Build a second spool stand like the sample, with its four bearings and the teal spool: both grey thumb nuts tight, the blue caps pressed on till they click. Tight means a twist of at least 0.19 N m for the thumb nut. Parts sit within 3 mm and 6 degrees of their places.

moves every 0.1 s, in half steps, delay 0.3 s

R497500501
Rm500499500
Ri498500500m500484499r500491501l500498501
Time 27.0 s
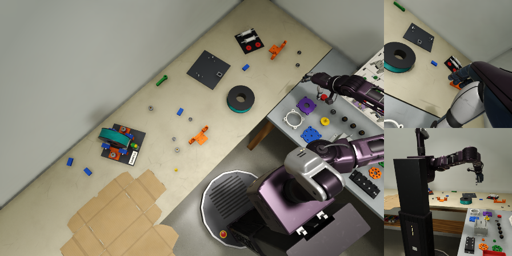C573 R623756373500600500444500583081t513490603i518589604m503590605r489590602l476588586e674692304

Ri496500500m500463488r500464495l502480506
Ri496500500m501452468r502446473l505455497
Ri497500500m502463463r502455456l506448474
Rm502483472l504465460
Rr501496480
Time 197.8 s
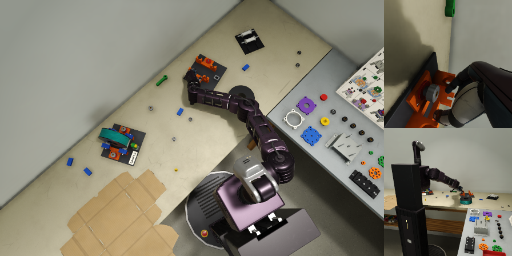C573 R503816421551562560424500565019t512517604i512561605m505537562r492534555l482533550e558769354

R496494492500490500500i499507501
R493496486500482500500
R493498481502472501500i500506501
R494498480502466501500i500502500
R498498482500464500500i501496500
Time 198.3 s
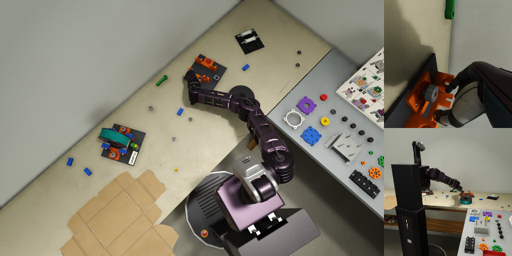C573 R503815420548562562421500562021t512517604i512564605m505537562r492534555l482533550e559769354

R500498488500464500500i501494499
R503498492500464500500
R503498495500464500500
R502498497500466500500
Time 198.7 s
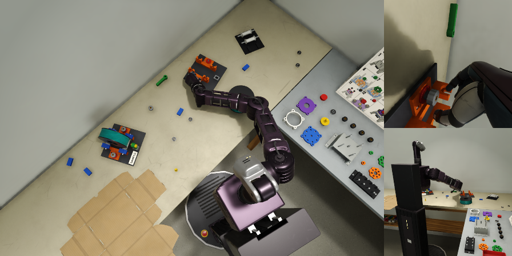C573 R501815417532562572409500541021t512517604i512565606m505537562r492534555l482533550e568769356

R504498498500468500500i500499500
R504498498500472500500
R504498498500476500500
R501498498500480500500
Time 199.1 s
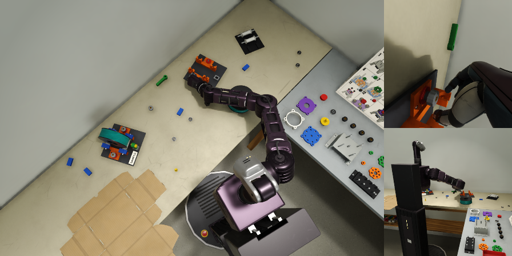C573 R501815417514561578402500518020t512517604i513562605m505537562r492534555l482533550e577767357

R501498498500484500500
R499500497500490500500
R501498498
hold
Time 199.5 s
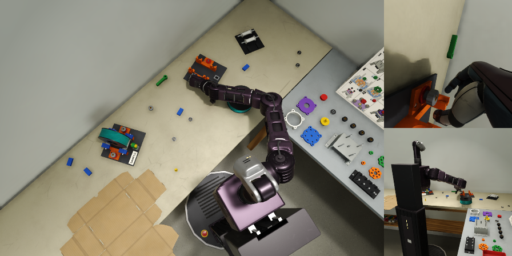C573 R502815417501561579400500501019t512517605i513561605m505537562r492534555l482533550e581764358

hold
hold
R499506497
R499514497
R498518499
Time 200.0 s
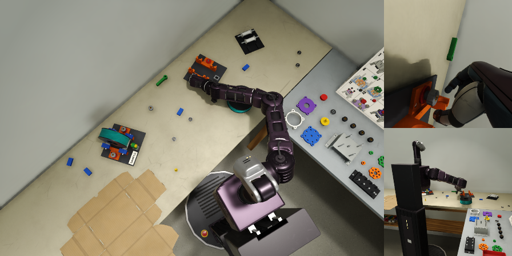C573 R502815417498561579400500498019t512517605i513561605m505537562r492534555l482533550e582763358

R498518499
R499510497
hold
hold
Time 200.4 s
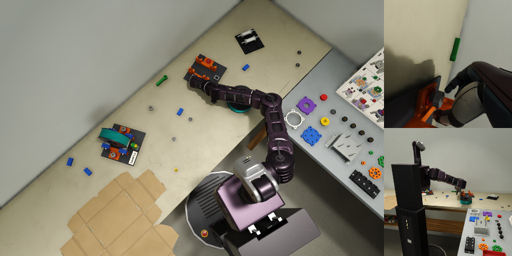C573 R502818417499561579400500498019t512517605i513561605m505537562r492534555l482533550e582765358

hold
Rt501505500i500496500
hold
Rt500505500i500496500
Rt500505500i500496500
Rt500499500i500496500
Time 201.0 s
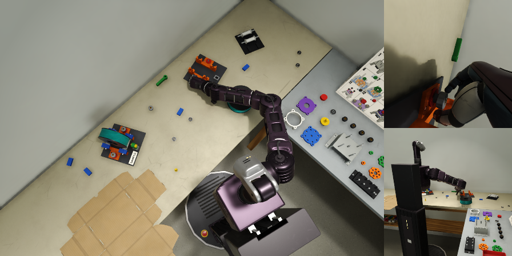C573 R502819417499561579400500498018t512518605i513560605m505537562r492534555l482533550e581766357

Rt500501500i500499500
Rt501515496i502487496m500500499r500500499l500500499
Rt503529489i504474489m500500497r500500497l500500498
Rt504537482i506466482
Rm500500497l500500498
Rt505536482m500500497r500500498l501500498
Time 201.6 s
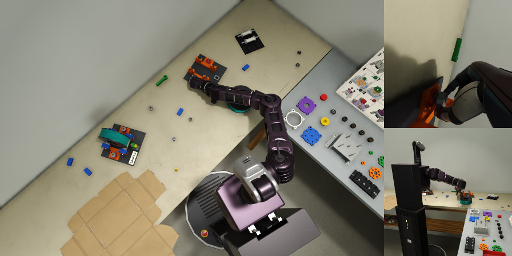C573 R502819417499561579400500498011t513523605i513555605m505537562r492534555l482533550e581766357

Rr500500498
Rm500500497r500500498l500500498
hold
Rm500500498r500500498l500500498
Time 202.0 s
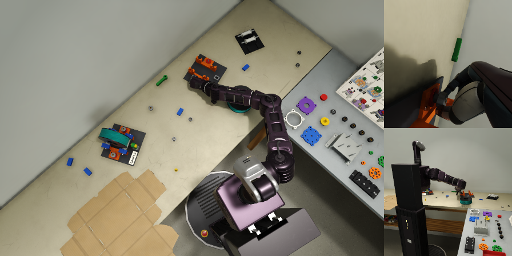C573 R502819417498561579400500498009t512524604i514554605m505537558r492534552l483533547e581766357

R498498499500502500500m500500498r500500498
R497498498500512500500e490500501
R497498498500522500500
R494498498500526500500m500501499r499501499l500501499
R496500499500528500500
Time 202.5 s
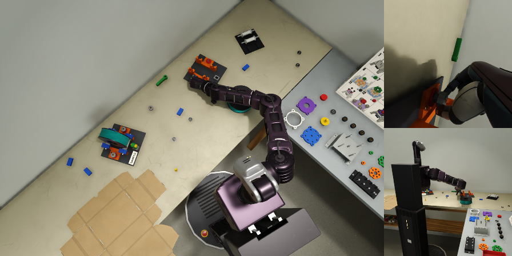C573 R502819417499562579400500499009t512524604i514555605m505537554r492533549l482533545e581766357

R496500499500528500500t506533484i505471486m500501499
R496498502501528498500t507536481i505469483r500501499l500501499
R496498502501528498500
R496498499500526500500r500501499
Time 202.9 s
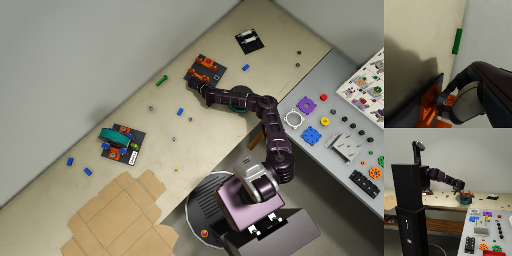C573 R501819417511562578401499515010t512524605i514554605m505538553r492534548l482534544e578768356

R498498499500516500500r500501499
hold
R499498497501502498500
hold
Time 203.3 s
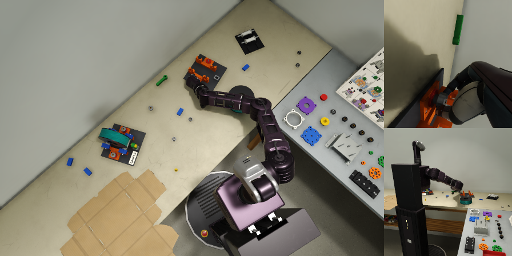C573 R501819417527562574406500535010t511523605i514553604m505538553r492535547l482535543e572770355

Rt508537480i505470484r500501500
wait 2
R498498499500510500500
R498498499500520500500
R498498499500526500500
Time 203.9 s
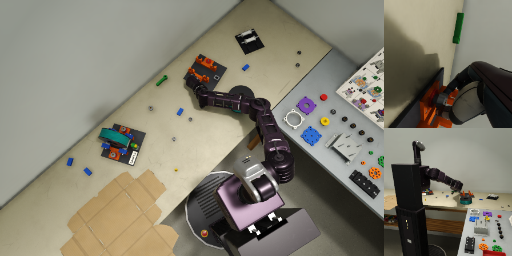C573 R501819417528562574406500535010t511523604i514553604m505538553r492536547l482535543e571771355

R498498499500526500500
R498498499501524498500t510537481i505470485
R497498498501524498500
R497498498500526500500
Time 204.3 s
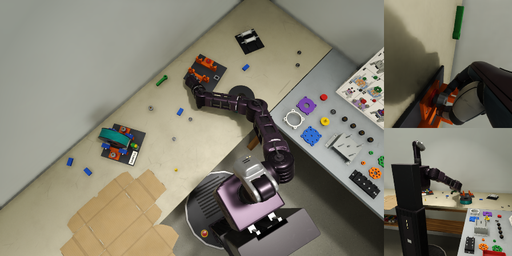C573 R501819417534562571410500543010t511523604i514553604m505538553r492536547l482535543e567772354

R498498499500524500500
R499498497501516498500
R499498497
Rt511537480
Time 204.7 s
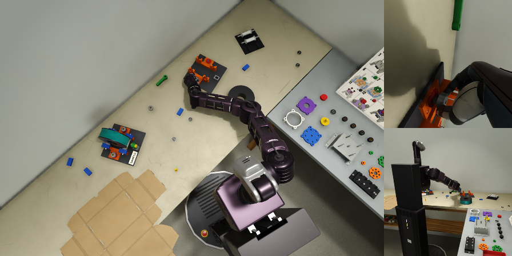C573 R501819418546562563419500559010t511523604i514553604m505538553r492536547l482535543e560772352

hold
hold
Rt506521493i502484494
Rt499500500i500499500
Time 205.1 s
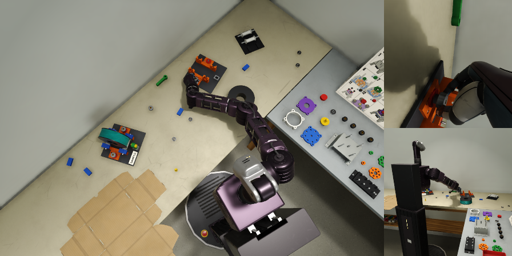C573 R501819418550562561423500564010t511523604i514553604m505538553r492536547l482535543e557772351

Rt500498500i500502500
Rt500496499i500504500
Rt501493499i499507500m500499502r500500501l500500501
Rt502494500i499508501m500500505r500500503l501498502
Rt502498501m500500505r500499503l500498504
Rt501501500i499500500m500500505r500498506l500499503
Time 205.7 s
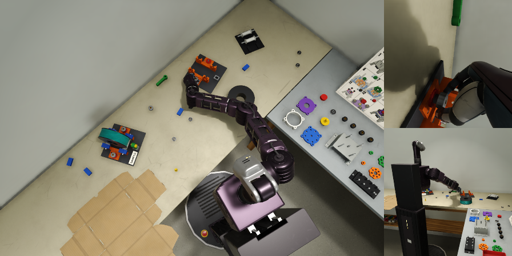C573 R501819417551561560424500564014t510520605i514556605m505538553r492536547l482535543e557772351

Rm500499504r500499503l500500502
Rm500499504r500500503l500501503
Rt500501500i500499500r500500502
Rl500500501
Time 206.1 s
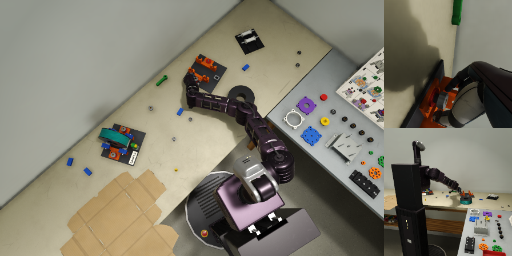C573 R501819418551561560424500565023t512515605i513564605m505538557r492536550l482533546e556772351

Rm500500501l500500501
R499494497t500496500i500504500r500499501
R497470493497500501500
R493444486496498502500l501499501
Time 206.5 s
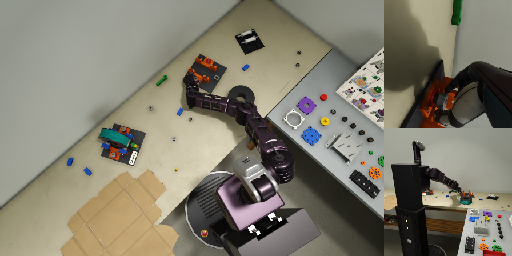C573 R501819418551561560424500565019t512518604i513561605m505537562r492535554l482534549e556772351

R478444461486492507500e521478519
R465462436476486511500e517484514
R458478422472484513500e510494507
R454490417471484515500
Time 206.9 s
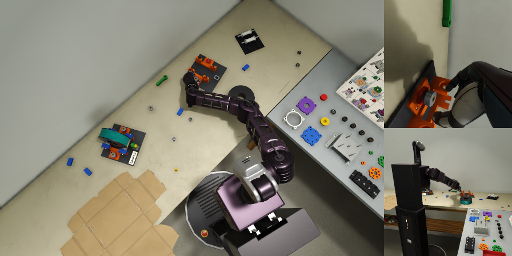C573 R500812416549564559423500564024t512514604i513565605m505537562r492534555l482533550e558771353

R454496417468484515500
R453496419468484515500
R453496419468484515500
R453496419470482513500
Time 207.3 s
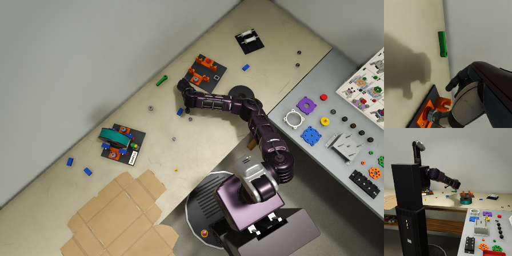C573 R491808400536579550416504554025t512514604i513565605m505537562r492534555l482533550e561769354

R453496419470482513500
R453496419468484515500
R453496419468484515500e484506492
R454498421471484515500
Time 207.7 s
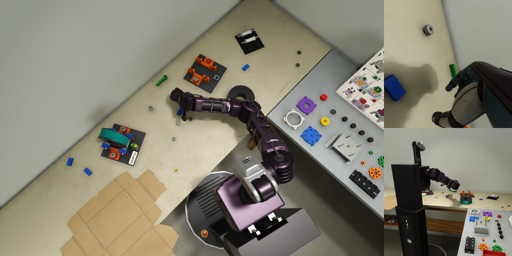C573 R481808383522591535409506542025t512514604i513565605m505537562r492534555l482533550e559771353

R455498423471484515500
R459498428472484513500
R464496438475486512500e484506492
R468498447481488511500e490494501
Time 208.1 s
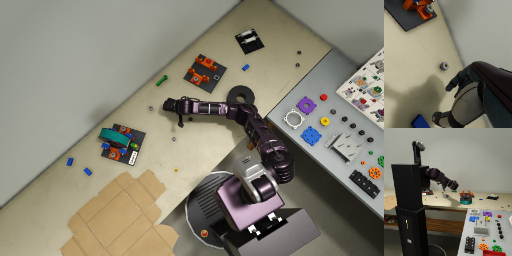C573 R471808366509598516405504530025t512514604i513565605m505537562r492534555l482533550e556773351

R482498466488494507500e495490504
hold
hold
hold
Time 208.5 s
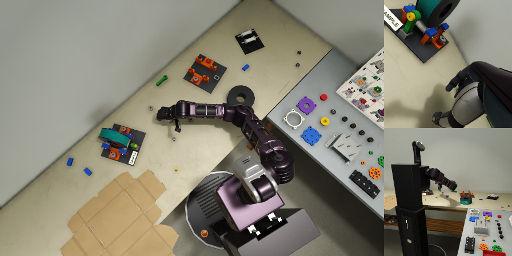C573 R464808354500600501402500521025t512514604i513565605m505537562r492534555l482533550e553774349

R498500499
B501499501
B505495505
B514487514
B525478524
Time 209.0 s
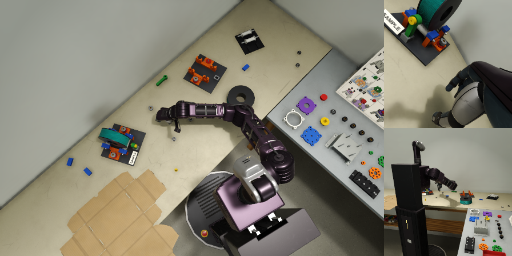C573 R463808353500600500402500521025t512514604i513565605m505537562r492534555l482533550e553773350

B535470532
B541465538
B546461542
B548460544
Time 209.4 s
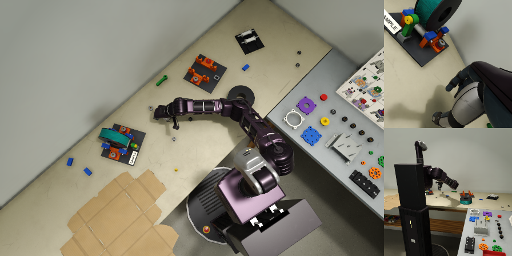C573 R460807358500600501401500516025t512514604i513565605m505537562r492534555l482533550e550773357

B545462542
B541465538
B534470532
B525478524
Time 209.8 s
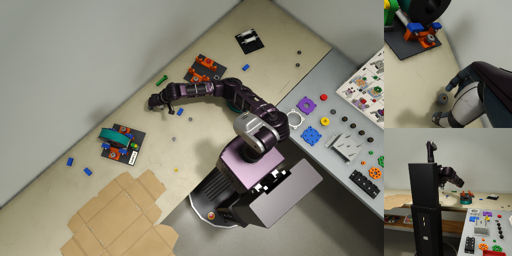C573 R453807371500600500400500505025t512514604i513565605m505537562r492534555l482533550e542773381

B515486515
hold
R502498494
hold
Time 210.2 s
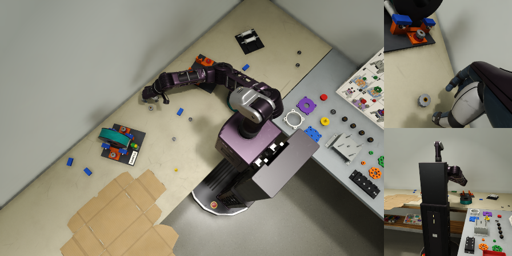C573 R446808381500600500400500495025t512514604i513565605m505537562r492534555l482533550e533773399

hold
hold
R494524494500498500500
R489548483
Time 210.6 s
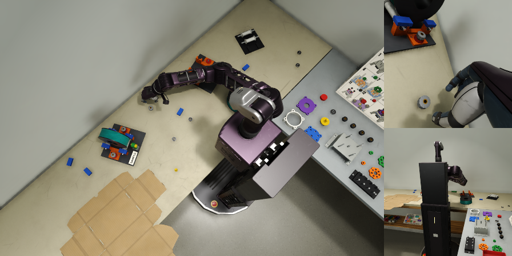C573 R445807380500600500400500494025t512514604i513565605m505537562r492534555l482533550e532773401

R489558483500498500500
R493554488
R497548493
R498538496
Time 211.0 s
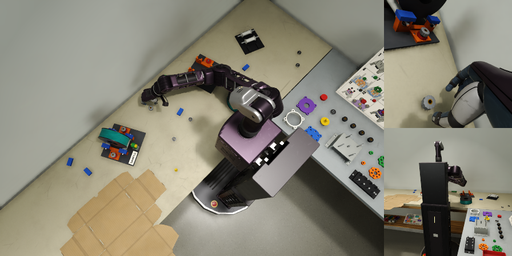C573 R444812380500600500400500493025t512514604i513565605m505537562r492534555l482533550e531775399

R499520497
R501506498
R501500498
hold
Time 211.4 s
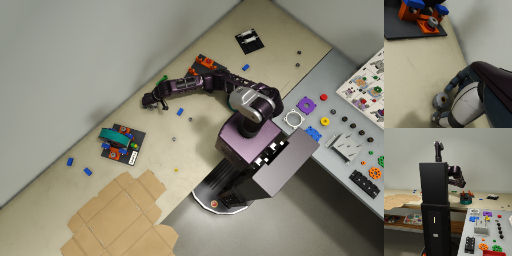C573 R443822378500600500400500492025t512514604i513565605m505537562r492534555l482533550e531779396

hold
Rt500505500i500495500
hold
Rt500505500
Rt500504500i500496500
Rt500504500i500496500
hold
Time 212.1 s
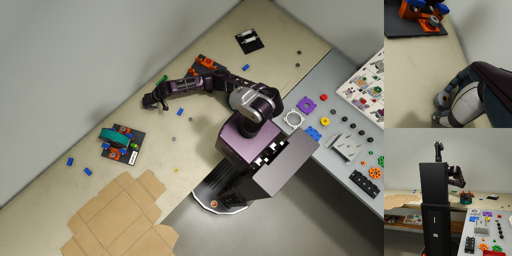C573 R443823378500600500400500492020t512517604i513562605m505537562r492534555l482533550e531779395

Rt500504500i500496500
Rt500504500i500496500
Rt500504500i500496500
Rt501504499i501496499
Rt501509497i501491497m500500498r500500498l500500498
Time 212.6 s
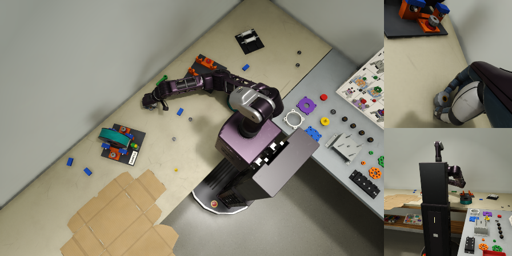C573 R443823378500600500400500492012t512522604i513557605m505537562r492534555l482533550e531779395

Rt501514495i502486495m500500497
Rt501514496i502487496r500500497
Rt501514496i502487496m500500497l501500498
Rm500500497r500500498
Rr500500498l501500498
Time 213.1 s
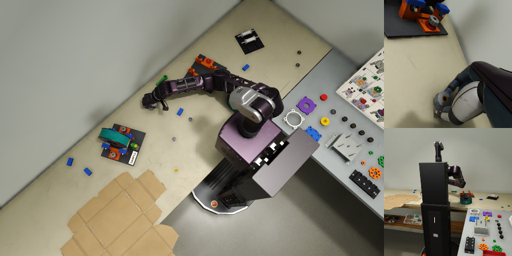C573 R443823378500600500400500492010t513523604i513555605m506537560r492534554l482533548e531779395

Rm500500497r500500498l500500498
R501494498
R503468499m500500497r500500498l500500498
R508438506500498500500
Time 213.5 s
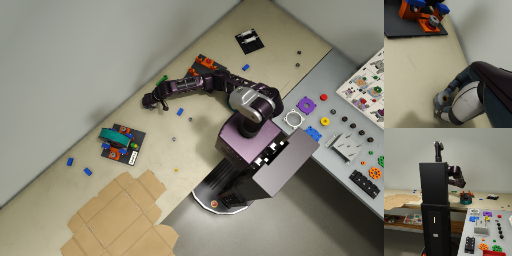C573 R443823378500600500400500492010t513523604i513555605m506537557r492533551l483533546e531779395

R530426527500494500500
R553430547500490500500m500501499r499501499l500501499
R571442563500488500500
R577450568501488498500
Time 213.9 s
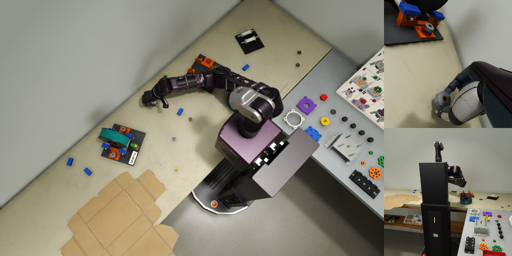C573 R444815380500600500400500491010t513523604i513555605m506537554r492533549l483533544e532777398

R578454571501486498500
R579458569499486497500m500500499r500501499l500501499
R579460569498486499500e579464540
R580462572498486499500e578462535
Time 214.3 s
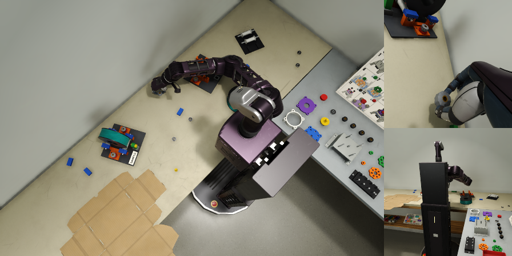C573 R457805391499600500401499485010t513523604i513555605m506538553r491534548l482534544e544772409

R583472574500486500500
R585486575500486500500
R583508574501486498500
R581522573499486497500
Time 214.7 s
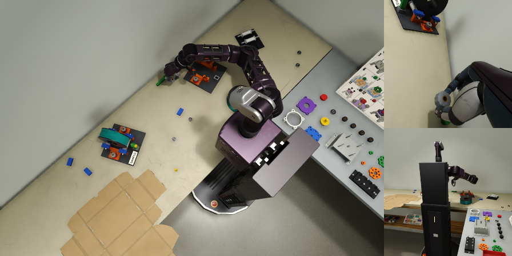C573 R473796406500600500403500475010t513523604i513555605m506538552r492535547l482535543e560765417

R578532571499486497500
R578538571500488500500
R577538568500488500500
R576538567501488498500
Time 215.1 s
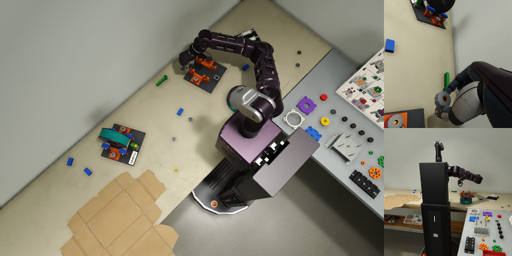C573 R492798423500600500407500464010t513523604i513555605m506538552r492535547l482535543e575761419

R570534561501488498500
R560532554501490498500
R551526543501490498500
R540520534502492501500e505490503
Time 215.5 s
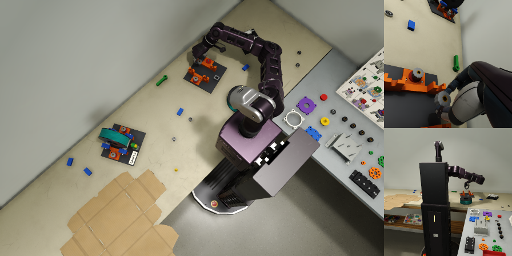C573 R506805436500600500410500457010t513523604i513555605m506538552r492535547l482535543e584761418

R523510520
R507502507501500498500
hold
hold
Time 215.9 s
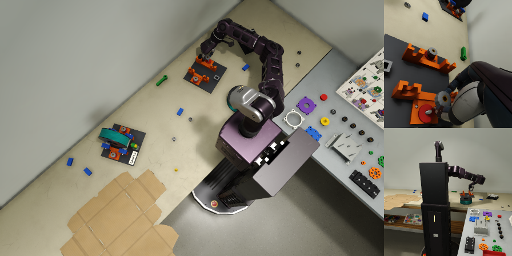C573 R517811446500600500413500451010t513523604i513555605m506538552r492535547l482535543e586761418

R499498497
R501500498
R501506498
R500508500
R500510500499500497500
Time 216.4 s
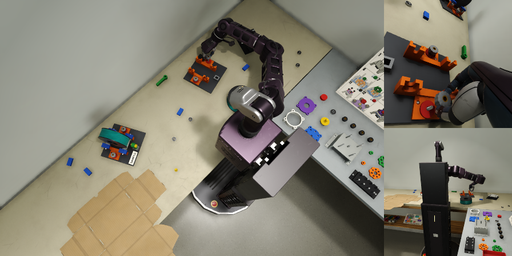C573 R518811447500600500413500451010t513523604i513555605m506538552r492535547l482535543e586760418

R502510501e493496503
R500510500498500499500e495492504
R500508500498500499500
R501508498
